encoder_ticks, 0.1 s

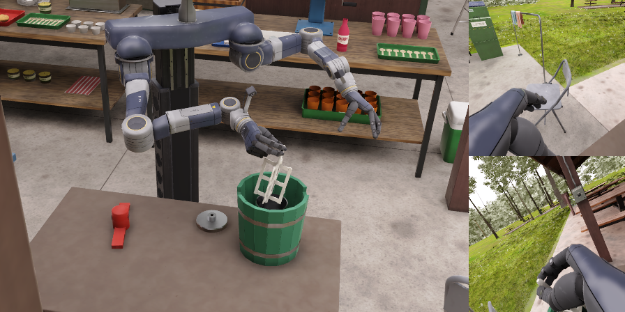R joints 12 74 -86 95 -5 -75 151, 608 80 364, 67 66 -34, 74 -65 18, 4, tips 16 36 124, 24 55 126, 6 56 125, -10 43 56, -22 42 51. L joints 94 91 -88 103 -108 46 -108, 509 433 302, 40 -38 -84, -72 -69 -3, 96, tips 15 12 123, 21 -106 124, 4 -106 125, -13 -107 122, -28 -104 102. Torso joints 571. Base. Camera 1901 -690 1236, -77 37 -51, 42 91 3
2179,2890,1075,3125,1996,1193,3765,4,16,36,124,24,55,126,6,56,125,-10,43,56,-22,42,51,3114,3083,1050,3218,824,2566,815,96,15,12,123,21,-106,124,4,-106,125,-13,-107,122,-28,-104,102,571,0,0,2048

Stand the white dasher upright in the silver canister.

2180,2861,1084,3123,1977,1198,3749,0,18,53,118,21,45,122,5,50,122,-11,42,56,-22,42,51,3114,3083,1050,3218,824,2566,815,96,15,12,123,21,-106,124,4,-106,125,-13,-107,122,-28,-104,102,571,0,0,2048
